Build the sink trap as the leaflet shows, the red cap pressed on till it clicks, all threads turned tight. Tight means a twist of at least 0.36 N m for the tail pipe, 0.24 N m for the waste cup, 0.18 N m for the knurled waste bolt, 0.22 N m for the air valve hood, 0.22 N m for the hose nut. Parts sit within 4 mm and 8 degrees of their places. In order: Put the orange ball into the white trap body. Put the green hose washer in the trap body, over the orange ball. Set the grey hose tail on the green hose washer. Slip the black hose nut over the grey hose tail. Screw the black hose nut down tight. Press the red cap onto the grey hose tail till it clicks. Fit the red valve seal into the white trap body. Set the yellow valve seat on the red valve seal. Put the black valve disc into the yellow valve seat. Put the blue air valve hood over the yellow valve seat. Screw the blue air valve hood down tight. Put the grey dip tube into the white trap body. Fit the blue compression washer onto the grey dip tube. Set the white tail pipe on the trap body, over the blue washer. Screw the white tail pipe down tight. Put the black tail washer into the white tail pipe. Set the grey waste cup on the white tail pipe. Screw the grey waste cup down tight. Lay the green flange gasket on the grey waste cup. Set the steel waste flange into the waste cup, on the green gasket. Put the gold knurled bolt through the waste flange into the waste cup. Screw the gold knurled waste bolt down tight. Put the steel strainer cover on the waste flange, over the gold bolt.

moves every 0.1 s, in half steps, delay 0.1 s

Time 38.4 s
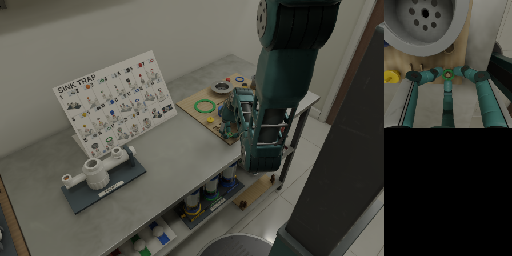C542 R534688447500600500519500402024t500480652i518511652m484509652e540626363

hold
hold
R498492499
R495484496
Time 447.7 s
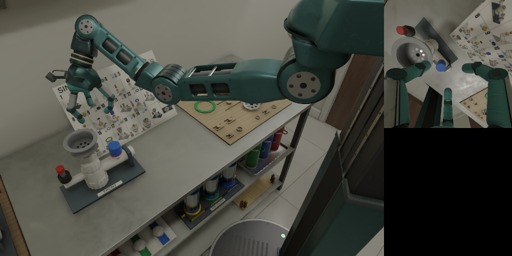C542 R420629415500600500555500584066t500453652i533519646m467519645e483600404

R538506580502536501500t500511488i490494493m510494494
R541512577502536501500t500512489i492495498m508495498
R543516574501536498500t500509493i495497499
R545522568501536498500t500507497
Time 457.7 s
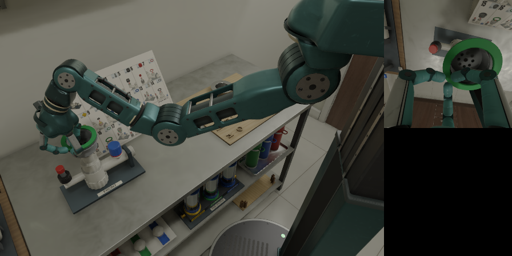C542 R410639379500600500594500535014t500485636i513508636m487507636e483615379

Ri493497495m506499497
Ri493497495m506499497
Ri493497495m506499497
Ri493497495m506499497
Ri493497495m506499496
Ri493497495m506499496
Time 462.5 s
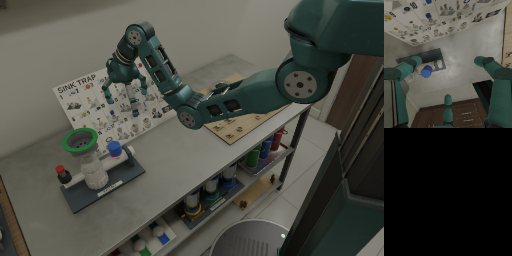C542 R446633432500600500599500487119t500432653i558534652m441534652e500626407

R573532577501528498500
R572534575500528500500
R572538575500528500500
R572540573501528498500
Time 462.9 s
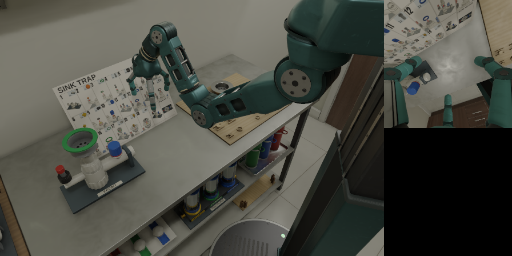C542 R461640448500600500594500467119t500432653i558534652m441534652e511631413

R572540573503528499500
R572538573502528501500
R572538575500528500500
R573536577500528500500
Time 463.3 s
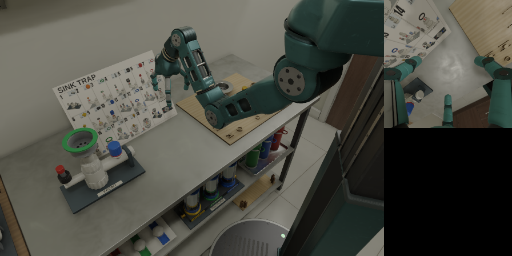C542 R477648464500600500586500448119t500432653i558534652m441534652e522636417

R571536577501526498500
R571534577503526499500
R571530579502526501500
R570530581502526501500
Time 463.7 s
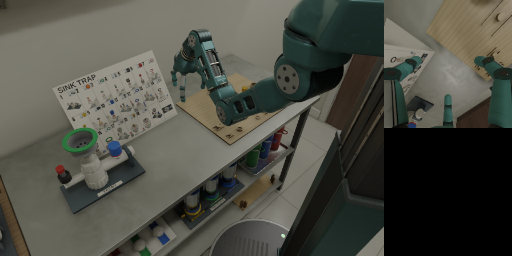C542 R493656481500600500573499432119t500432653i558534652m441534652e530637421

R570528581503524499500
R570528581501522498500
R569526582500522500500
R569526582502522501500
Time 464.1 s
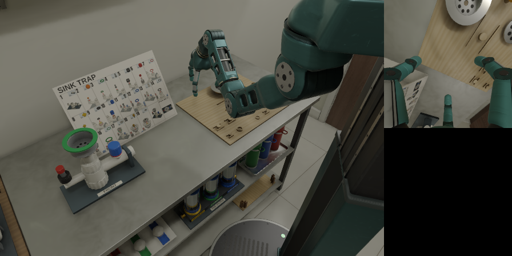C542 R508662498501600499560499420119t500432653i558534652m441534652e537633428

R567526582502520501500
R562524578503518499500
R558520572503516499500
R548516558502512501500
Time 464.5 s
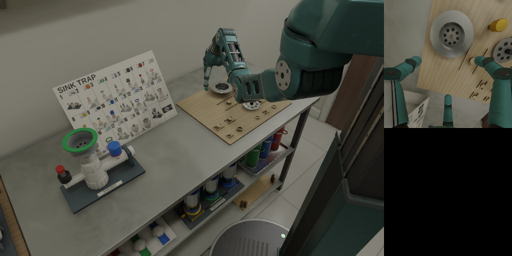C542 R522668515501600499547499412119t500432653i558534652m441534652e543625437

R539512547502510501500
R526510534
R518506523503504499500
R509502511
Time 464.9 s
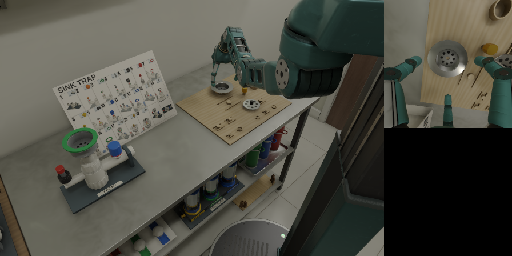C542 R531671526500600499540499409119t500432653i558534652m441534652e547616445

hold
hold
hold
R500502500
R499510502e499508502
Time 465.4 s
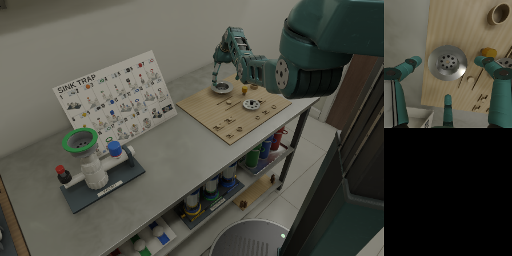C542 R532671527501600500539500408119t500432653i558534652m441534652e547614446

R499524502e499522502
R498534499e500536500
R498534499e500534500
R500520500e500522500
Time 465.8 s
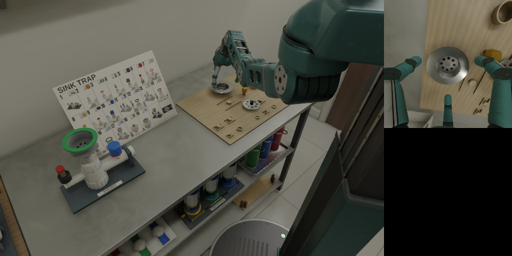C542 R532676528501600500539500408119t500432653i558534652m441534652e547618446

hold
hold
R501500498
hold
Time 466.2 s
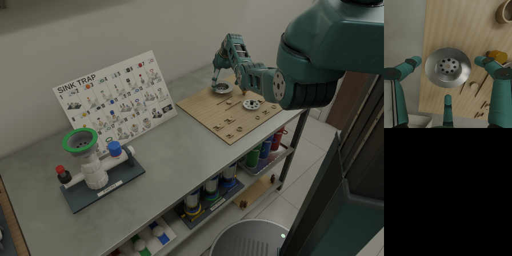C542 R532678528501600500539500408119t500432653i558534652m441534652e547621446

hold
hold
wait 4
R498506499499500502500
R498512499
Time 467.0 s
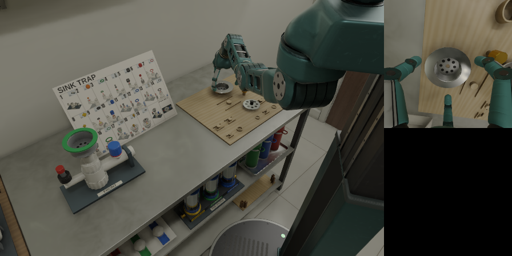C542 R532679527501600500539500408119t500432653i558534652m441534652e547621446

R501516498
R501516498
R500516500
R500512500
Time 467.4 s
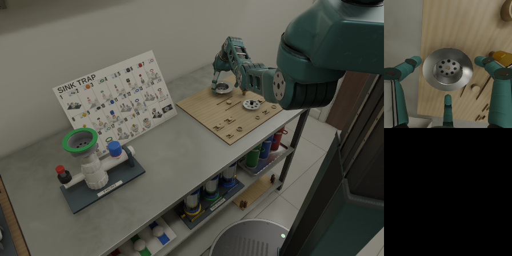C542 R532682527500600500539500408119t500432653i558534652m441534652e547621446

R500508500
R500508500
hold
hold
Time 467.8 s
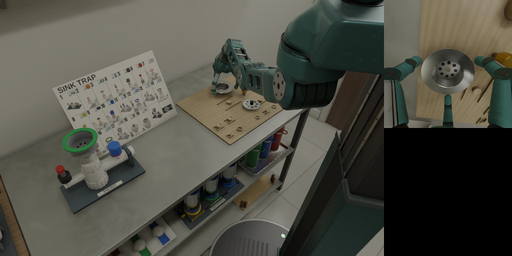C542 R532684527500600500539500408119t500432653i558534652m441534652e547621446

hold
Rt500506500i495497500m505497500
hold
Ri495497500m505497500
Ri495497500m505497500
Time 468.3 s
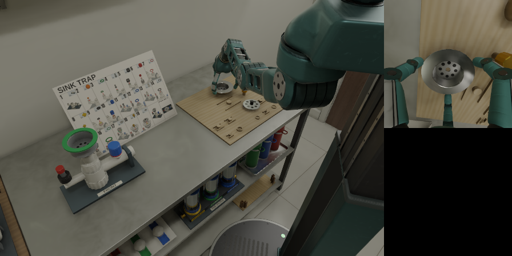C542 R532684527500600500539500408109t500437653i554531652m445532652e547621446

Ri495497500m505497500
Rt500502500i495497500m505497500
Rt500503500i499500500m501500500
Rt500501500i498499500m502499500
Rt500504500i493496500m507496500
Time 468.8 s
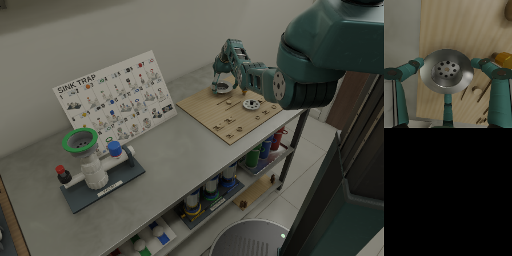C542 R532684527500600500539500408102t500439652i550529652m450529652e547621446

Rt500505500i491495500m508495500
Rt500506500i491495500m509495500
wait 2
R500496500
R500482500e501484498
R500464500e501468498
R500450500e501460498
R501450498e501462498
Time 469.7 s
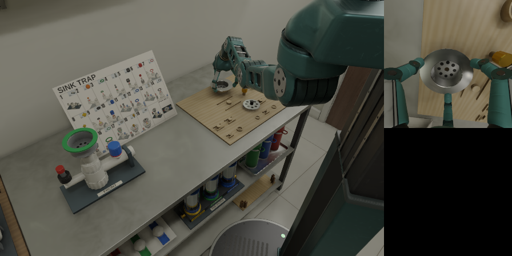C542 R532680528500600500539500408101t500439652i550529652m450529652e547618446

R501456498e501462498
R500462500e500460500
R500472500e500460500
Re500474500
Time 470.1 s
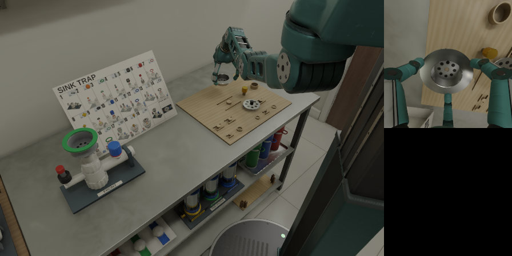C542 R532671527500600500539500408101t500439652i550529652m450529652e547609446

hold
hold
hold
hold
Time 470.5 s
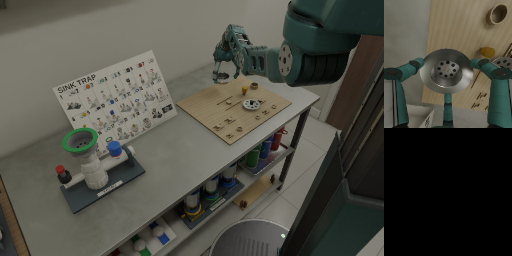C542 R532669527500600500539500408101t500439652i550529652m450529652e547606446

R489494488500498500500
R477488475500496500500
R465484461500492500500
R458480450500490500500
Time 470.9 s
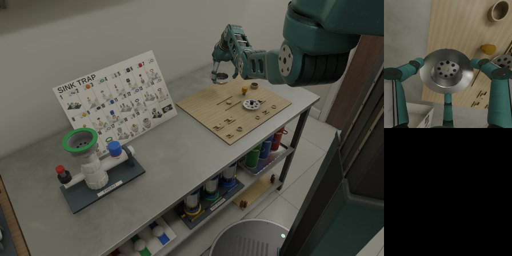C542 R530668525500600500541500409101t500439652i550529652m450529652e546610443

R449476438500486500500
R439470431500484500500
R433466425500482500500
R431466424498480499500
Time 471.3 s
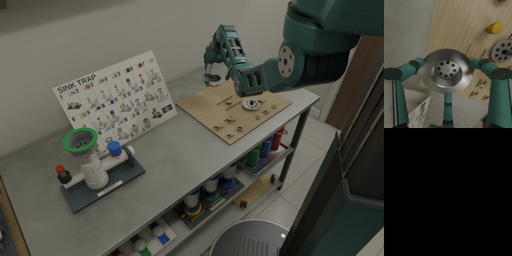C542 R519663513500600501549501413101t500439652i550529652m450529652e542621434

R431464424497478501500
R430462426497478501500
R430460426500476500500
R430458426500476500500i493494500m507495500
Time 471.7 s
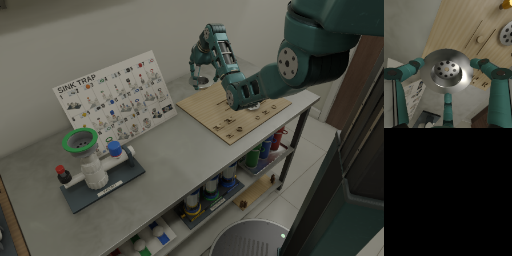C542 R504656496500600500562500422101t500439652i550529652m450529652e536627427

R429456428498476499500
R429454430497474501500i493494500m507495500
R430450432497474501500i493494500m507494500
R430450432498474499500i493494500m507494500
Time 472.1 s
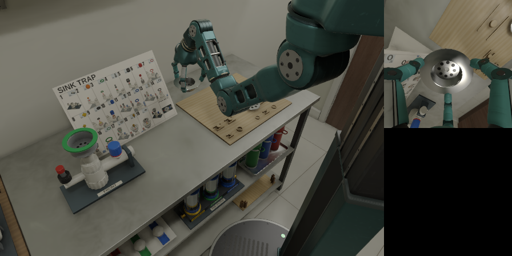C542 R489647481500600501576500434101t500439652i550529652m450529652e529628422

R430452432500474500500i493494500m507494500
R431452430500474500500i493494500m507494500
R431452428500474500500i493494500m507494500
R429456428498472499500i493494500m507494500
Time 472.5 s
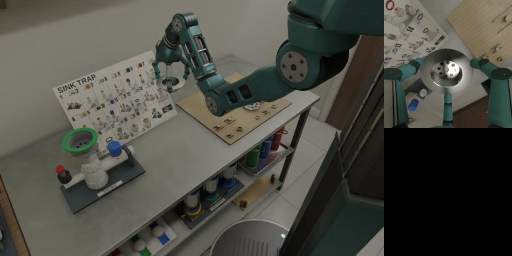C542 R475636466500600501587500450101t500439652i550529652m450529652e519625420

R429460428497472501500i493494500m507494500
R430464426499472502500i493494500m507494500
R429470423500472500500i493494500m507494500
R429474421500472500500i493494500m507494500
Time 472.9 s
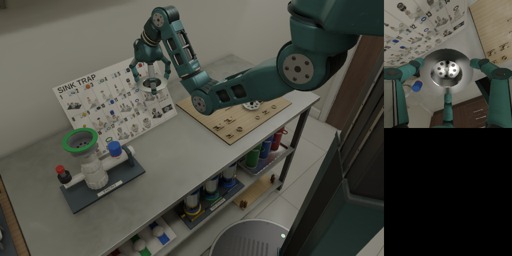C542 R460628450500600500595500469101t500439652i550529652m450529652e508620415

R430480419498472499500i493494500m506494500
R431484418497472501500i493494500m506494500
R433490416499474502500i493494500m506494500
R434494414499474502500i493494500m506494500
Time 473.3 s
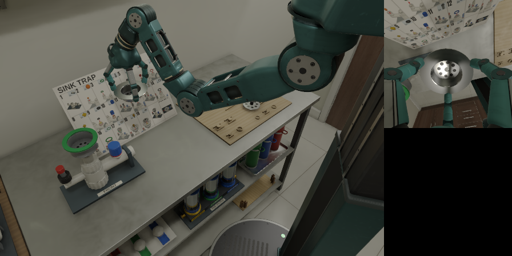C542 R444623433500600500599500490101t500439652i550529652m450529652e498615408

R434498414500474500500i493494500m506494500
R434502414500474500500i494494500m506494500
R435504412499476502500i494494500m506494500
R436508413499478502500i494494500m506494500
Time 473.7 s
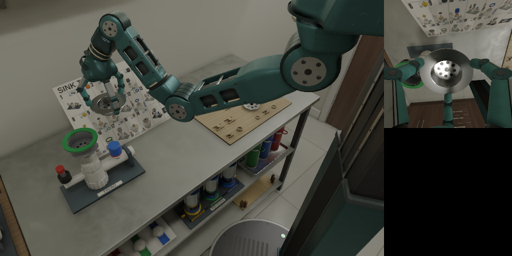C542 R430623415501600500600499509101t500439652i550529652m450529652e490612398

R442508421499480502500i494494500m506494500
R450510430499482502500i494494500m506494500
R460508444499486502500i494494500m506494500
R469508456500490500500i494494500m506494500
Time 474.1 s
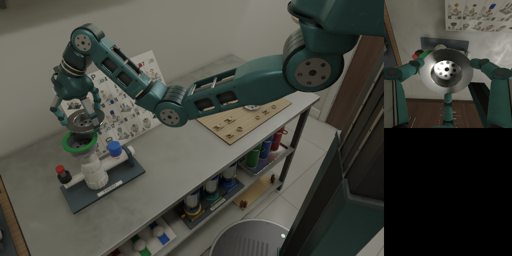C542 R417625397500600500597500524101t500439652i550529652m450529652e485608389

R481512475i494494500m506494500
R493516489499498502500i494494500m506494500
Ri494494500m506494500
Ri494494500m506494500
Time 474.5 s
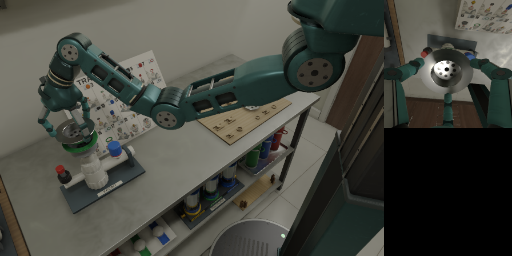C542 R413628391500600500596500529101t500439652i550529652m450529652e483607386

Ri494494500m506494500
R500500500i494494500m506494500
Ri494494500m506494500
Ri494494500m506494500
Ri494494500m506494500
Ri494494500m506494500
Ri494494500m506494500
Ri494494500m506494500
R500500500i494494500m506494500
R502502501i494494500m506494500
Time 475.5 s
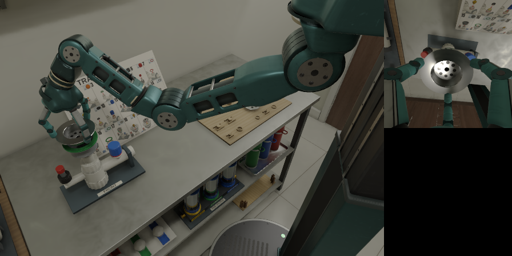C542 R413628391500600500596500529101t500439652i550529652m450529652e484607386

R504506501i494494500m506494500
R503508503i494494500m506494500
R501506503i494494500m506494500
R500506500i494494500m506494500
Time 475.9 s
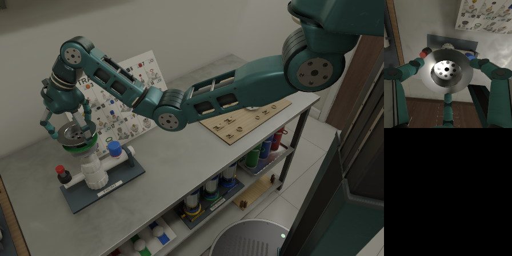C542 R413630391500600500596500529101t500439652i550529652m450529652e484608386

R500506500i494494500m506494500
R500508500i494494500m506494500
R500510500i494494500m506494500
R502512501i494494500m505494500
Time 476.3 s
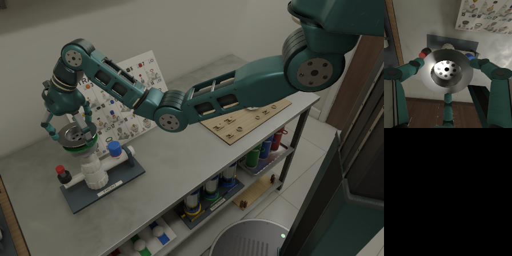C542 R413631391500600500596500529101t500439652i550529652m450529652e485609386

R502510501i494494500m505494500
R500510500i494494500m505494500
R500512500i494494500m505494500
R501512498i495494500m505494500
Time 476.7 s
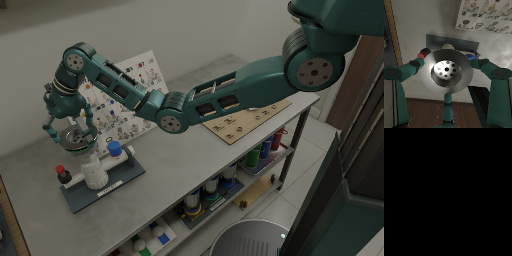C542 R413634391500600500596500529101t500439652i550529652m450529652e486610386

R500510500i495494500m505494500
R500508500i495494500m505494500
R500506500i494494500m505494500
Rt500506500i494494500m505494500
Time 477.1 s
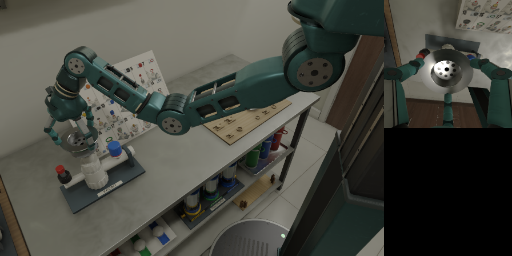C542 R413636391500600500596500529101t500439652i550529652m450529652e486611385

R500502500i494494500m505494500
Ri495494500m505494500
Ri494494500m505494500
Ri494494500m505494500
Ri494494500m505494500
Ri495494500m505494500
Rt500501501i499497501m501497501
Rt500493502i505502502m492503502
Rt500485502i517509502m487507502
Rt500480500i521512500m479512500
Rm484509498
